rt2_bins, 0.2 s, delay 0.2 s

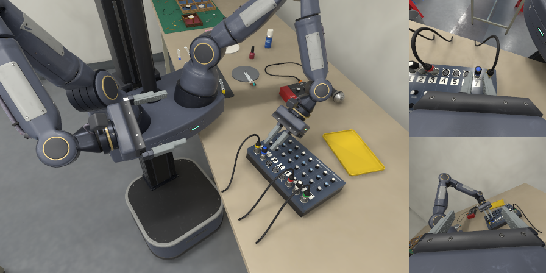R 361 -104 375, 14 99 -7, 90 -16 -41, 110. L 389 227 105, -4 -69 -72, -100 5 0, 21. Base. Camera 760 -275 768, -58 37 -73, 56 83 -2

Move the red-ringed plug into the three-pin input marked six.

0 128 128 128 128 128 128 0 146 130 131 128 128 128 205 128 128 128
